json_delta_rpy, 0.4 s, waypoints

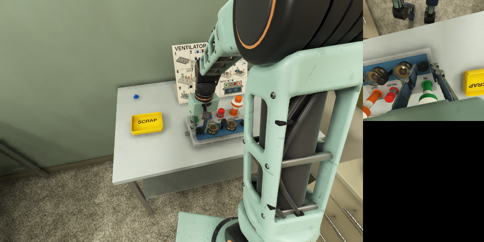R 429 122 75, -1 0 -100, -40 92 0, 37. Base. Camera -3 145 610, 65 8 -75, 13 -99 0

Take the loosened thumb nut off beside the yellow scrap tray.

{"arm": {"position": {"x": 0.0, "y": 0.0, "z": 0.2}, "rotation": {"roll": 0.0, "pitch": 0.0, "yaw": -3.5}, "grip": 0.13}, "base": {"forward": 0.0, "left": 0.1, "turn_left": 0.0}}
